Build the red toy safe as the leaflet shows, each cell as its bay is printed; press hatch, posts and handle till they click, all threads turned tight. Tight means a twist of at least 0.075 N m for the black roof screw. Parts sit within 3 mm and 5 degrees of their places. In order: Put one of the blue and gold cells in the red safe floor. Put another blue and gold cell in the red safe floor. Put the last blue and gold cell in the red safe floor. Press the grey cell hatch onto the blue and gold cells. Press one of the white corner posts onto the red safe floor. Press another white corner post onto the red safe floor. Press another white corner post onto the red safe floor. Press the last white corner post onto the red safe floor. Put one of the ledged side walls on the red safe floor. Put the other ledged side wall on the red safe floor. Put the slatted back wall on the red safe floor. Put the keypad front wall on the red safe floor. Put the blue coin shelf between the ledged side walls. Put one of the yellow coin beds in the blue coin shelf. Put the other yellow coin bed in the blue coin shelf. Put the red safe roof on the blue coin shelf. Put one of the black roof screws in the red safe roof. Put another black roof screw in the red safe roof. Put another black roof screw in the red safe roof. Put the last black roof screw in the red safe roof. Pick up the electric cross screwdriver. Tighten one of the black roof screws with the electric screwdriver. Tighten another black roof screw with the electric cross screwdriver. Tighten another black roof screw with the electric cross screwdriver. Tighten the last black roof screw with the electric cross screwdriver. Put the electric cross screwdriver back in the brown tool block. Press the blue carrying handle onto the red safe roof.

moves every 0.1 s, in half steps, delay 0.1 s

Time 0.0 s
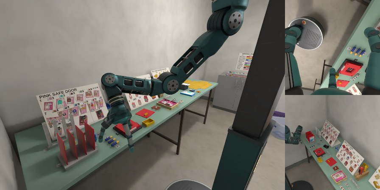C520 R474592366500600500439500579148t500416653i573542653m427542653e527538394

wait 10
B500500505
B500500517
B500500534
R500500498 B500500550
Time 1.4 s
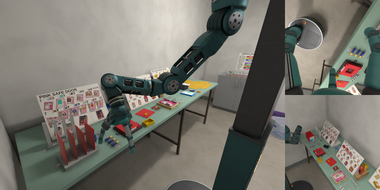C520 R475592363500600500436500577148t500416653i573542653m427542653e527538393

R501500496 B500500562
R501500496 B500500569
B500500570
B500500566
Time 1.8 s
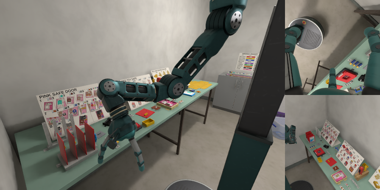C520 R482592340500600500423500564148t500416653i573542653m427542653e528538381

B500500557
B500500545
B500500529
B500500514
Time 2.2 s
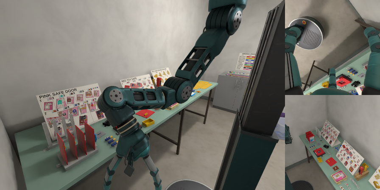C520 R491592323500600500414500551148t500416653i573542653m427542653e531538369

R499500504 B502500509
B506500516
R500500502 B511500529
R498500500 B515501542
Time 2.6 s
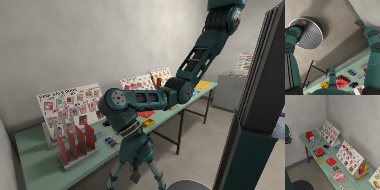C520 R493592320500600500412500548148t500416653i573542653m427542653e531538367

B518501554
R499502498 B521501563
B524502570
R500500498 B526502575
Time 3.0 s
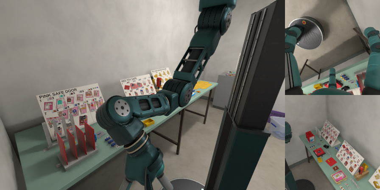C520 R498592307500600500405500533148t500416653i573542653m427542653e528538361

B527502578
R500500500 B527502578
B527502577
B526502573
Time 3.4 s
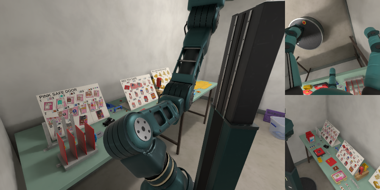C520 R510592291500600500401500510148t500416653i573542653m427542653e527538350

B523502567
B520501559
B517501550
B514501541
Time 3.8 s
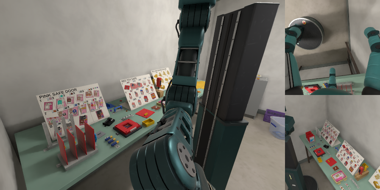C520 R521592280500600500400500491148t500416653i573542653m427542653e527538342

R500498502 B510501529
B506500515
R498500501
hold
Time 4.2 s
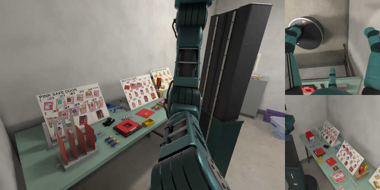C520 R526592277500600500401500484148t500416653i573542653m427542653e527538338

hold
hold
hold
hold
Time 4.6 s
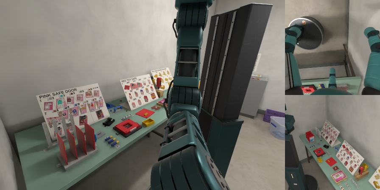C520 R526592277500600500401500484148t500416653i573542653m427542653e527538338

R488510524498512500500t500505500i495497500m505497500
R474520549498528501500t500511500i491495500m509495500
R458530578498542501500t500512500i490494500m510494500
R449534599496550501500t500509500i491495500m509495500
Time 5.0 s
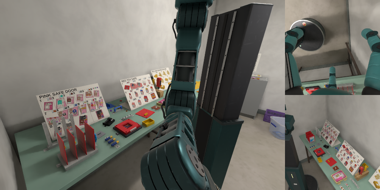C520 R522595283499600499400499497136t500424653i566538653m434538653e527542344

R444536612496552501500t500506500i491495500m509495500
R441532613498550500500t500505500i491495500m509495500
R439528613500548500500t500505500i491495500m509495500
R439526615500546500500t500506500i491495500m509495500
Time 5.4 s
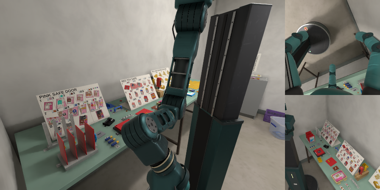C520 R510602307499600497406500534114t500432653i555532653m445532653e528554367

R441524615500542500500t500507500i490494500m510494500
R440522617500542500500t500508500i490494500m510494500
R438522617502542500500t500508500i490494500m510494500
R438522617502540499500t500509500i490494495m510494495
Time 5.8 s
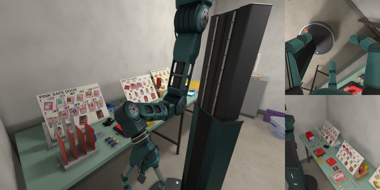C520 R497606331499600496422502562091t500441653i544525653m456525653e533559384

R439522615502540500500t500508499i490494490m510494490
R439522615502540500500t500508499i490494486m510494486
R439524615502542500500t500511496i490494488m510494488
R438524617502542500500t500512493i490494493m510494493
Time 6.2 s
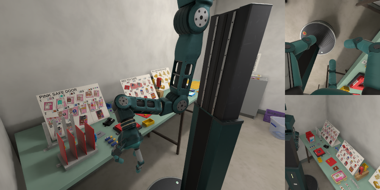C520 R484611355499600496444503583063t500451652i531518641m469518641e537560391

R437524616502542500500t500512490i490494497m510494497
R435524616501542502500t500512488i494497499m506497499
R435524616501542502500t500511491i495497500m505497500
R435526616502542500500t500508495
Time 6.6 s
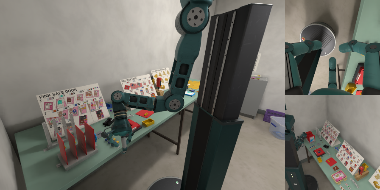C520 R471616380498600496472503596037t500467640i521512637m479512637e534560393

R433528615502542500500t500506498i498499500m502499500
R431530613502540499500t500505499
R429532606502540499500t500505500
R429534598505538497500t500503500i498499499m502499499
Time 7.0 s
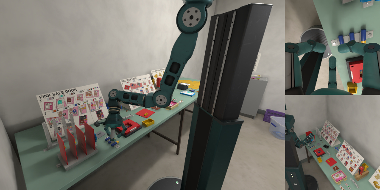C520 R459621400498600497498503600029t500475636i519511637m481511637e522557400

R438532577505530497500t500505498i494496496m506496496
R452524554505520497500t500501500i500500499m500500499
R472514528504510499500i501501501m499501501
Ri503502502
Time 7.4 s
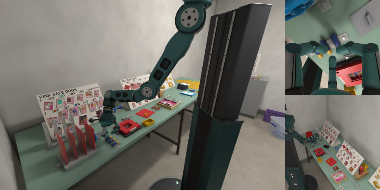C520 R445628418500600499522501598022t500479636i516509635m484509635e508550409

hold
R500498498500500500500
hold
hold
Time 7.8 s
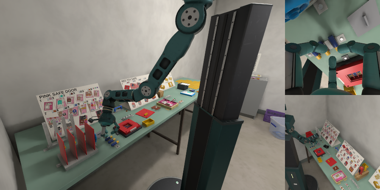C520 R445628418500600500523500597025t500479637i518510636m482510637e506550410

hold
hold
R504520501
R507538504501498502500
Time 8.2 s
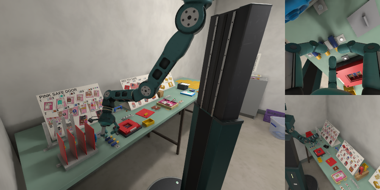C520 R445628418500600500522500597025t500479637i518510636m482510637e506550410

R505542503
R501534502500498500500t500504500i498499500m503498500
R498522500t500506500i496498500m505497500
hold
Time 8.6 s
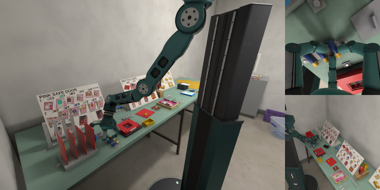C520 R446637419500600500521500598023t500480637i518510636m483510637e503547412

Rt500504500i496498500m505497500
Rt500504500i501500500m505497500
R500502500m505497499
Rt500505499i500500499m506497499
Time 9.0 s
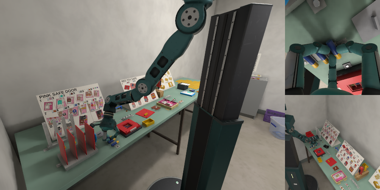C520 R446637419500600500521500598015t500486637i517510637m487507638e502547412

Rt500505499m505497499
Rm505497499
Rt500505499m505497499
Rt500505499m505497499
Rt500505499i499499499m505497499
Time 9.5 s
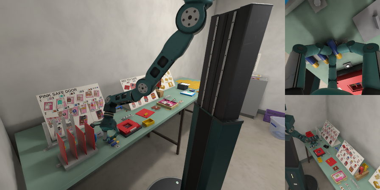C520 R446637418500600500521500598011t500490637i518510637m491505637e502547412

Rt500501499i498499499m502499499
Rt500502497i495497497m504498496
Rt500504496i492495495m506496494
R497500503t500505496i491495495m507496494
R495490503
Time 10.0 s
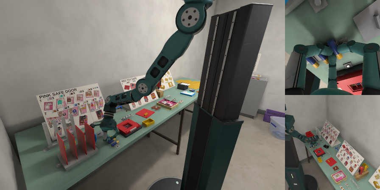C520 R446637418500600500521500598009t500491636i518510636m492505637e502547412

R495480503
R500464502t500504497i492496496m506497495
R507454506t500503498i494496497m505497497
R521458524502500499500i493496497
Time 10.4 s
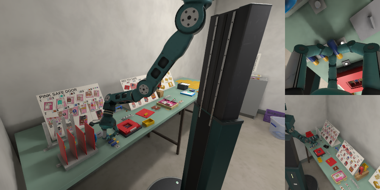C520 R446633419500600500521500598009t500492636i518511636m492504636e505549411

R536472546505500495500t500504497i492496496m506497496
R554482575506502493500m506496495
R567486597506502491500i491495495
R574490602508502492500i492495496
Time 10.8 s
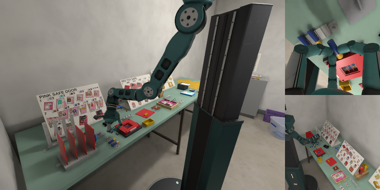C520 R453626428502600503522497598009t500492636i518511637m492504637e511551412

R571494598508502492500i491495495
R558504576506500493500
R539510553505500495500
R519516525
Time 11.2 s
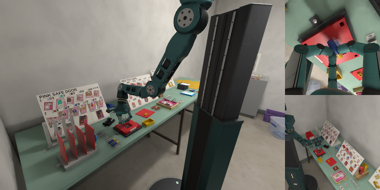C520 R467625448507600507522491597009t500492636i518511637m492504637e515551418

R504516509t500503498i494496497m505497496
R500512500
hold
hold
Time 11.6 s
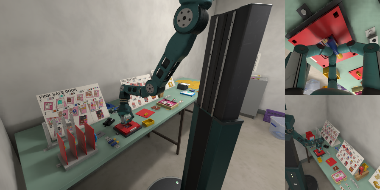C520 R469628452508599509522490597009t500492636i518511637m492504637e515550420

hold
R502502500498502501500
R504508499495502505500
R504514501
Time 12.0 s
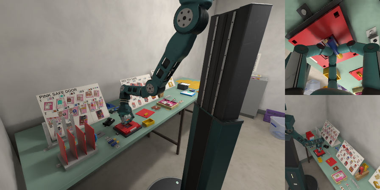C520 R470629452507599508523491597009t500492636i518511637m492504637e515550420

R502516499498502501500m504497496
R498510500t500500498i494497497m501499497
R499506498t500494500i496498499m496502499
Rt500490500i497499500m492504500
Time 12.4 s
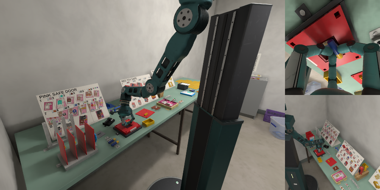C520 R470631451506600506524493597009t500491636i518511637m492505636e515550421

Rt500491501m492505501
R500494500t500493500m493504500
R500488500
R500480500t500497500i502501500m497502500
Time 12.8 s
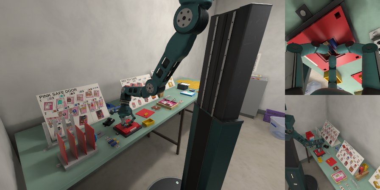C520 R470631451506600506524493597021t500481637i516509637m484509636e515550421

R500474500
R500480500
hold
hold
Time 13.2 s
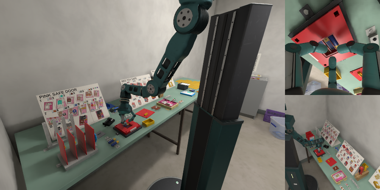C520 R470627451506600506524493597025t500479637i518510637m482511636e516551420

hold
R495492488500500502500
R490484475i501500500
R477488449498500501500
R467498426497498503500
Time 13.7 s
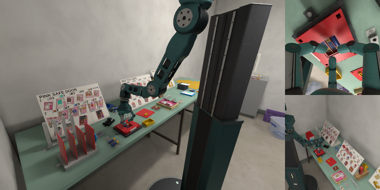C520 R469625449505600506524493597026t500479637i518510637m481511636e517552418

R457504407497498505500
R453508398495498505500
R451510397495498505500
R455512405495500505500
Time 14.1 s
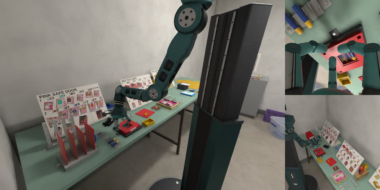C520 R462625433503600504523495597026t500479637i518511637m481511636e517554410

R465512425495500505500
R476512449
R486508472
hold
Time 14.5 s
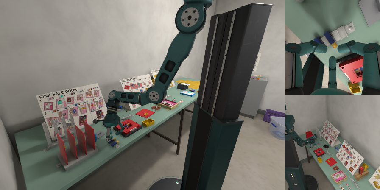C520 R453628414500600501523499597026t500479637i518511637m481511636e515554405

hold
hold
hold
R502516500498492500500
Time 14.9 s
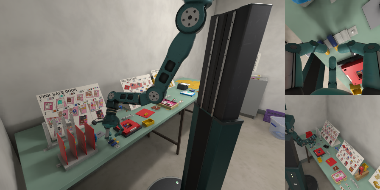C520 R452628413500600501523499597026t500479637i518511637m481511636e515554405

R502534499498486500500
R500540498
R500536500t500503500i497498500m502499500
R500524500t500505500i495497500m504498500
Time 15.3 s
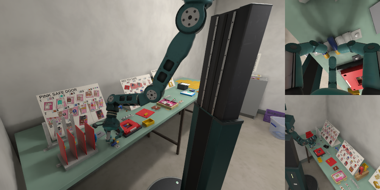C520 R453634413500600500517500599026t500479637i518511637m481511636e512553406

R500512500t500505500
Rt500504500i495497500m504497500
Rt500504500i500500499m505497500
Rt500504500
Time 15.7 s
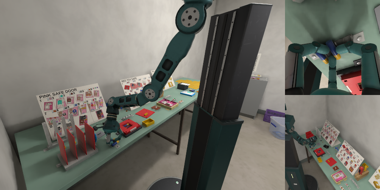C520 R452637413500600500517500599019t500483637i515509637m484509637e511552407

Rt500505499i500500499m505497499
Rt500505499m505497499
Rt500505500i499500500m505497500
Rt500505500m505497500
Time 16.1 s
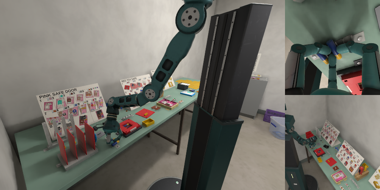C520 R452637413500600500517500599014t500488637i517510637m488507637e511552407

Rt500505499m505497499
Rt500500499m506497499
Rt500501498i498499498m502499498
Rt500503498i495497497m504498497
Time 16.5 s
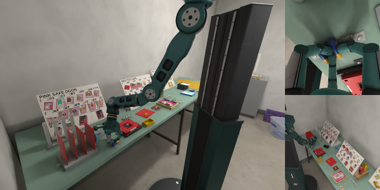C520 R453637413500600500517500599010t500491637i518511637m491505638e511552407

Rt500505497i492495495m506496494
R498500501t500506497i491495495m508496494
R500492502
R500480502
R500466502500498500500t500505496
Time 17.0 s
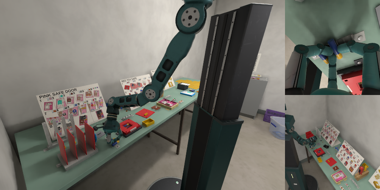C520 R453637413500600500517500599009t500492637i518511637m492504636e511553407

R501456502500492500500
R499460512500476502500t500503497i493496496m504497496
R498470524498456501500
R497482538498432500500
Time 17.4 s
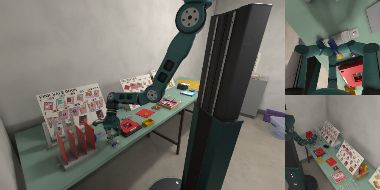C520 R453629414499600500509500600008t500493636i519511637m493504636e513553406

R497490547498416500500
R498496549496410501500i492495496m505497496
R501498548496408501500t500504496i491495495m506496495
R506498545497406503500
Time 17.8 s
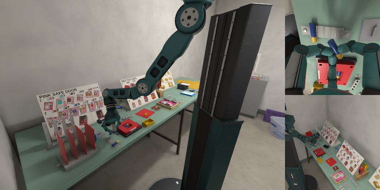C520 R452626423499600497455502589008t500493636i519511637m493504636e501546414

R510498542499406504500
R517500541501406506500
R517500539502406507500
R523502539502406507500
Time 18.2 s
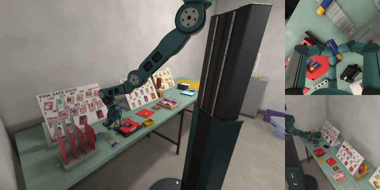C520 R454626432498600494409501541008t500493636i519511637m493504636e492538418

R526500537502404509500
R529500534504406509500
R531498532505406512500
R533498533505406512500
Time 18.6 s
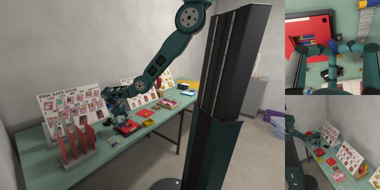C520 R459626440496600492404495474008t500493636i519511637m493504636e500546413

R535496533505406512500
R533498533505408512500
R532500530505414512500
R527504525506430510500
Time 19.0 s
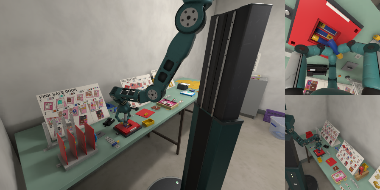C520 R466625447494599491442489419008t500493636i519511637m493504636e517554407

R518508519506450508500
R508514508503474505500
R503516503
R500512500t500503498i493496497m504498497
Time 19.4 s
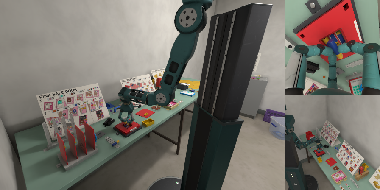C520 R470627451492599491477490403008t500493636i519511637m493504636e525557405

hold
hold
hold
R500500498498498491500
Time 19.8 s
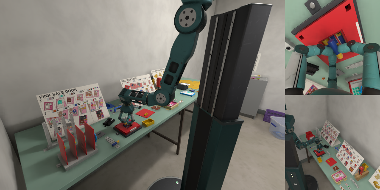C520 R470628451492599491478490403008t500493636i519511637m493504636e526557405

R499502498494498482500
R496504499489498477500
R496506499489500477500
R498512500494500484500
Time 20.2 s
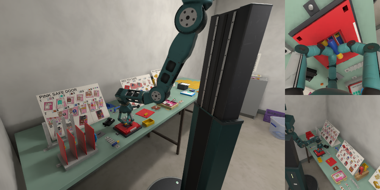C520 R470629451504599486477487403008t500493636i519511637m493504636e520555408

R500516500
R502512499t500499498i494496497m501499498
R502504500500500500500t500494500i496498499m496502500
R502502500t500490500i497498499m492505500
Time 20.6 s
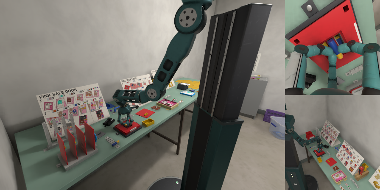C520 R470632451509598484477487404009t500492636i519511637m492504636e515553410

R500500502t500490501m492505501
R500496502t500493500m493504500
R500490500t500496500
R500480498t500497500i502501500m497502500
